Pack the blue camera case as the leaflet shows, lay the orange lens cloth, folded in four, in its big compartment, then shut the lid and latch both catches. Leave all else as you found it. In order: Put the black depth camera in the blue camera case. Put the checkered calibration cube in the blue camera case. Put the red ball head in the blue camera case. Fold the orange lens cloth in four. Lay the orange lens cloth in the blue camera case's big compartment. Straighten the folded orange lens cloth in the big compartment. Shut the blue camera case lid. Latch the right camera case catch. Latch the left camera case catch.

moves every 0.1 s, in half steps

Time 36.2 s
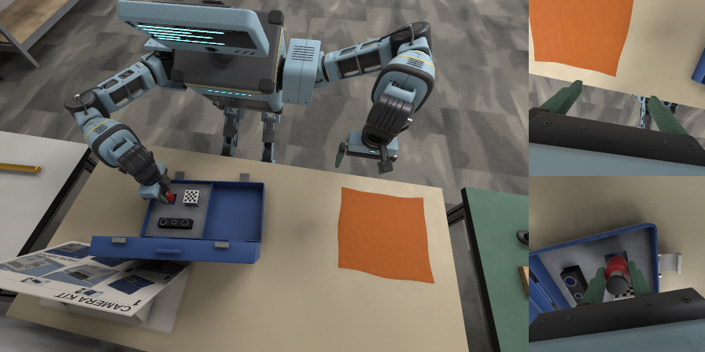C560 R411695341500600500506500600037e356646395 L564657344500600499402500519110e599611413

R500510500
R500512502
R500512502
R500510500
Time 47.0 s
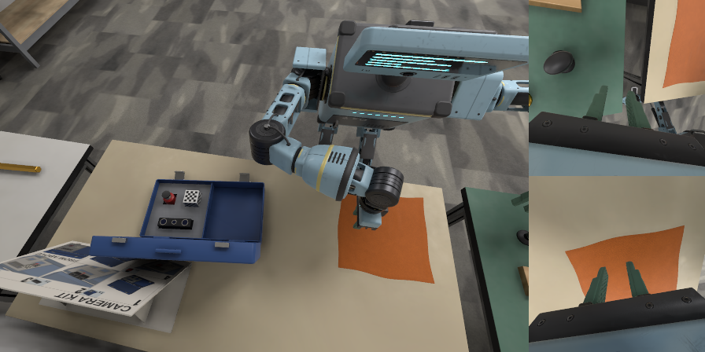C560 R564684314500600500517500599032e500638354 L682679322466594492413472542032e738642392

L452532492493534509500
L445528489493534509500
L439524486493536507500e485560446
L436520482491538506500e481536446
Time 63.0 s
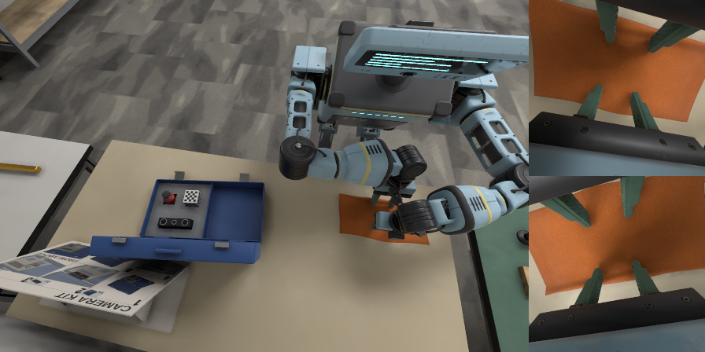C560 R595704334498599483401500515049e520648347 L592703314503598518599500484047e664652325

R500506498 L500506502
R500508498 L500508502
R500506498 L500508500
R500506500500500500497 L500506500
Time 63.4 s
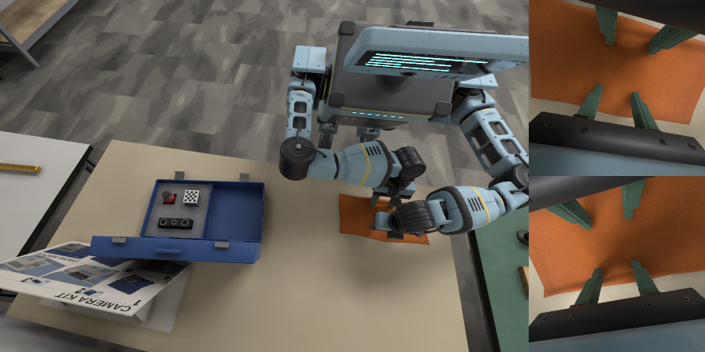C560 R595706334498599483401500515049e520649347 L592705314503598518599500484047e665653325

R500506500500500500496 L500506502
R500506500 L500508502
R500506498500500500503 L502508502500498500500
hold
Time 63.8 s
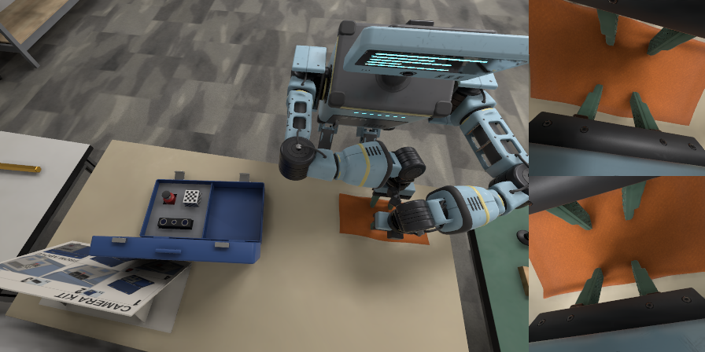C560 R595706334497598483401500515048e520649347 L592705315502598517599500485047e665653325

hold
L500508500
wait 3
R500506500500500500495 L500508500500500500496
R498506500 L500506500
R498506498500500500490 L498506500502500500490
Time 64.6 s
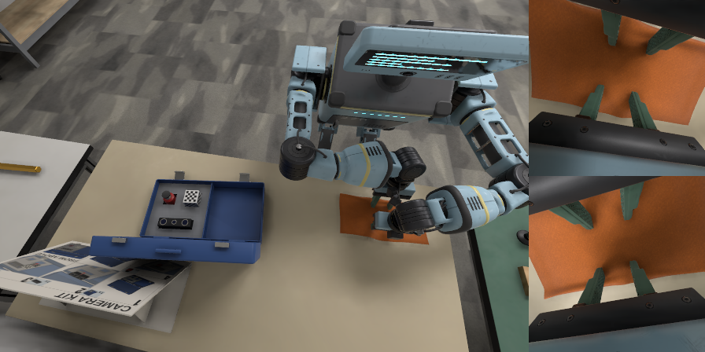C560 R595706334497598483401500515043e520649347 L592705315502599517599500485043e665653325

R496506499
R496506499500500500496 L496506501500500500495
hold
R496506499500500500494 L496508501502500500495
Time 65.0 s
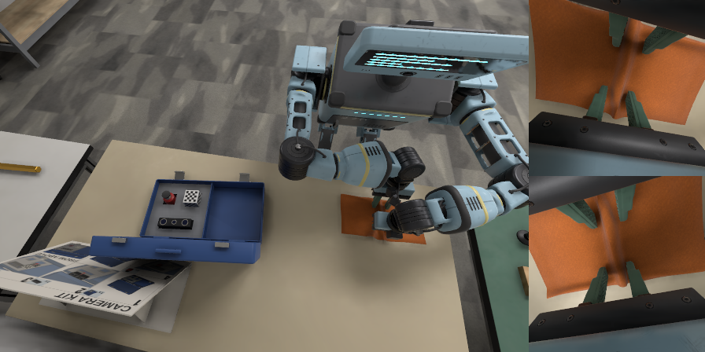C560 R594706334497598483401500515032e519649347 L591705315503599517599500485032e664653325

hold
R496506501500500500495 L498506500500502500495
R496506501 L496506501
R496508499502500500495 L496506501500500500494
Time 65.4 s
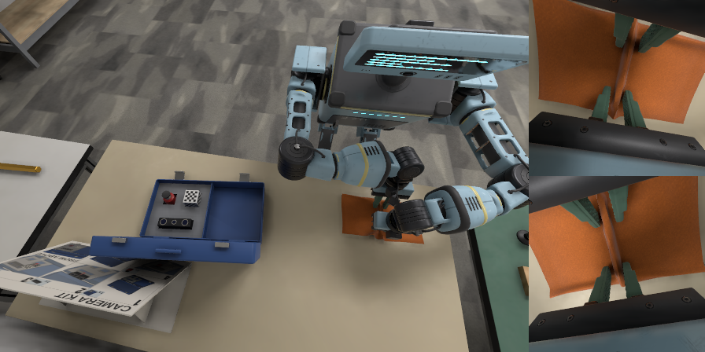C560 R594706334497598483401500515021e519649347 L591705315503599517599500485022e664653325

R496508499
R496506501500500500494 L498508500502500500494
R496506501 L496508501
R496506501500500500497 L496506503500500500497
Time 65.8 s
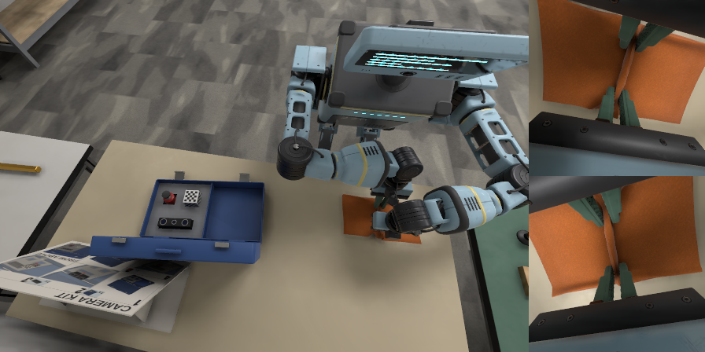C560 R593706334498598483401500515011e518649347 L590705315503598517599500485011e663654325

R496508501
R496508501500500500495 L498506500
R496506501500500500495
R496506501 L496508501
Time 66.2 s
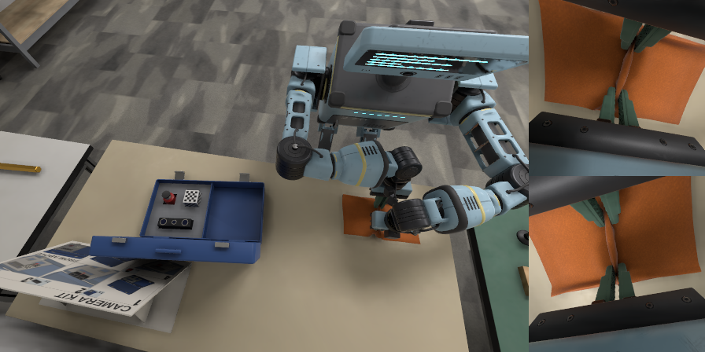C560 R593706334498598483401501516008e517649347 L590705315503599517599500485008e663654325

hold
R496508499
L498506500
hold
hold
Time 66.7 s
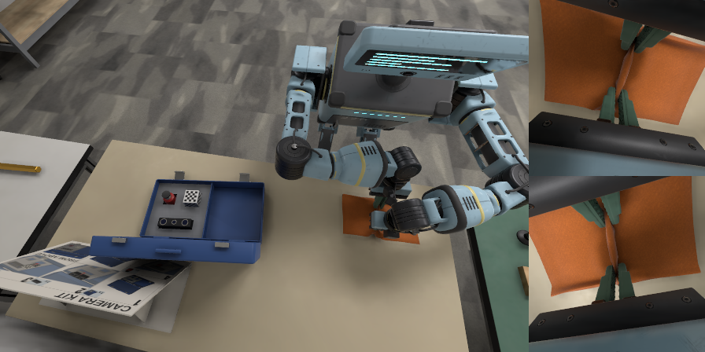C560 R592706334498598483401501515008e517649347 L589705315503599517599500485008e662654325

hold
R498490500 L500490498
R498470500 L500470498
R498444500 L500442498
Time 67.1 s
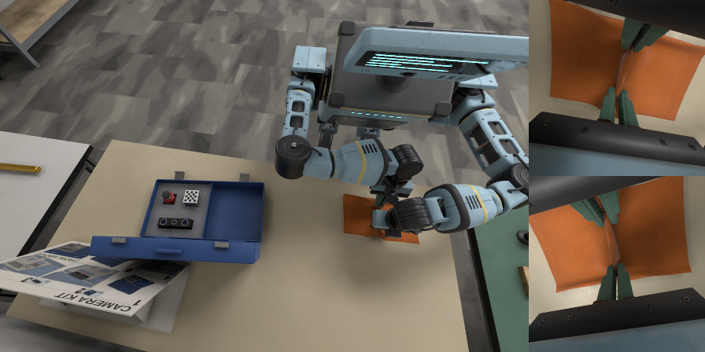C560 R592702334498599483401500516005e517648347 L589701315503598517599500485008e662652325

R500424500 L500424500
R500418500 L500416500e494450503
R502418500500500502490 L500416498
R504418497 L503418495
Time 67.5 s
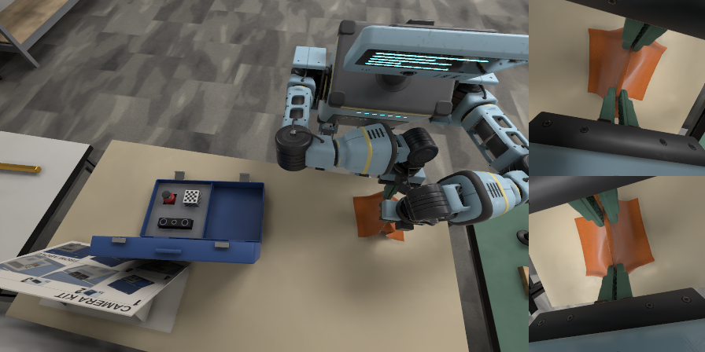C560 R592686334498598483401500516003e517638349 L589685315503599517599500485007e661643326

R511424492500498500500 L511424492500498500500
R525442482494490499500 L531442481494490499500e527440514
R540460471484482501500 L553464467486482500500
R555476463480476501500 L572480460480476499500
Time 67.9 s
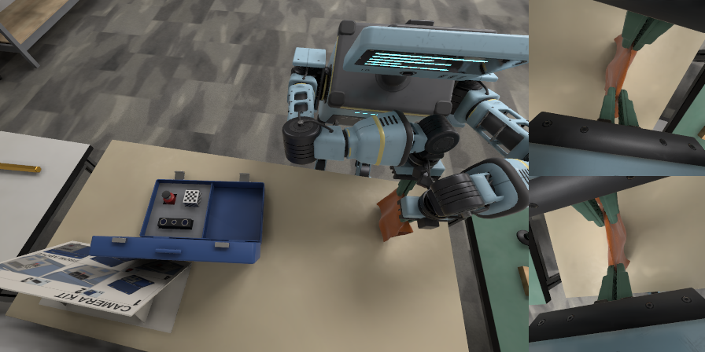C560 R598672329499597475400501506003e522631349 L597671310501599510600499494008e667633328

R562486457478474500500 L580492455478474500500
R564490455478474500500 L581496452478474500500
R562490457478474500500 L578496455480476499500e566494522
R551492467482478499500 L565496463484480499500e552492520
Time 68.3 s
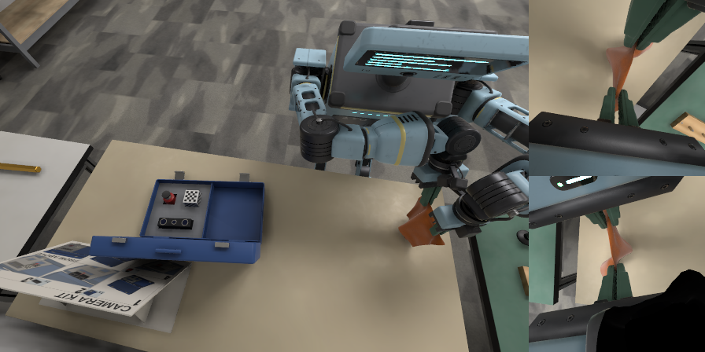C560 R612670320505592462401500487003e532629349 L614670300501600495599500513008e682632332

R537494478486484498500 L546496474488486498500
R518496489 L524498484
R506500497498496498500 L507502493498498498500
L500502498
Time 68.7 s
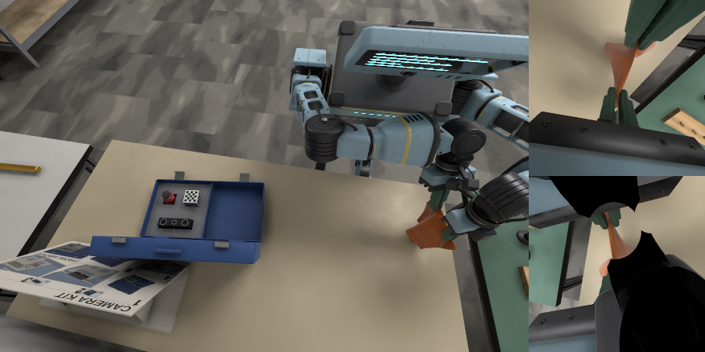C560 R615669317508590457402500482003e536629349 L619670298502600491598500518007e687632334

hold
hold
B500499500
B500497499
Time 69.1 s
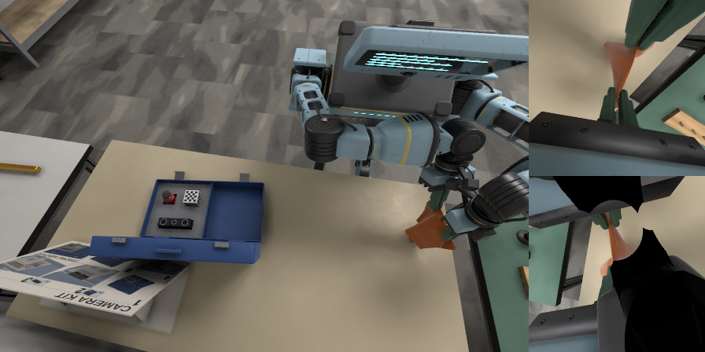C560 R615669317508590457402500482003e535629349 L619670298502600491598500518007e687632334

B500493497
B500489495
B500485494
B500481493
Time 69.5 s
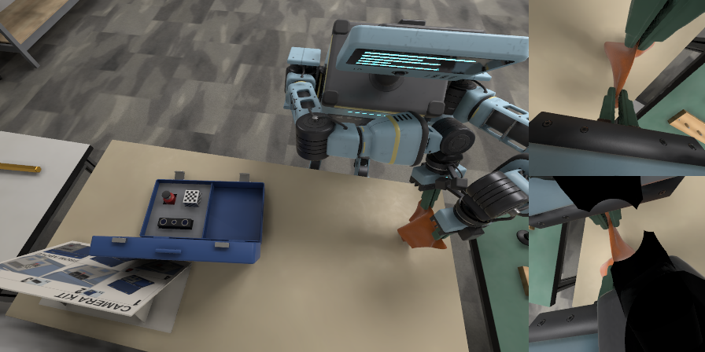C560 R608669318507590457401500483003e530629351 L611670298502600491599500516007e681632333

B500478491
B499475490
B499472488
B499470487
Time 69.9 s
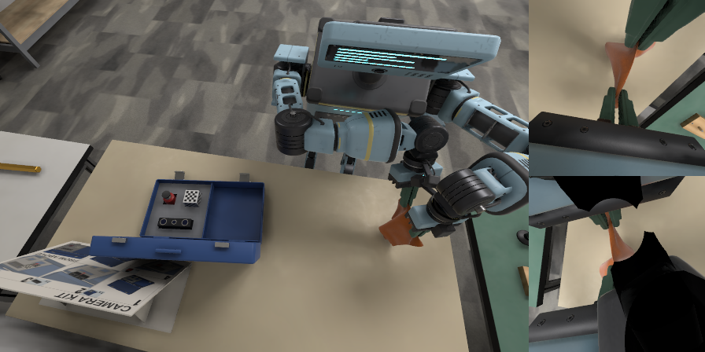C560 R595669319506590457401500486003e517629355 L598670300502600491599500514007e667632333

B500468487
B500465486
B499463485
B499463485
